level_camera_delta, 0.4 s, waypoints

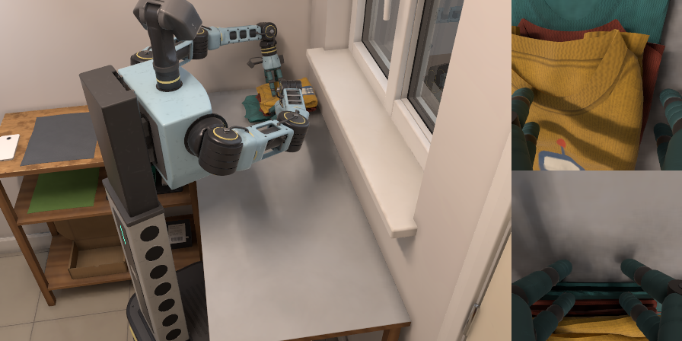R 70 1091 1575, -7 87 49, -99 0 -14, 44, tips 18 -30 131, 19 30 131, -19 30 131, -19 -30 131. L 43 1057 1736, 15 94 -30, -13 32 94, 112, tips 19 66 131, 19 -66 131, -19 -66 131, -19 66 131. Base. Camera 1119, -2 65 76, 100 3 0

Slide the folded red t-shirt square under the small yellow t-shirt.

R500501502500500500501t500500500i500500500m500499500r500500500 L500504499500500501500t500500500i500500500m500500500r500499500
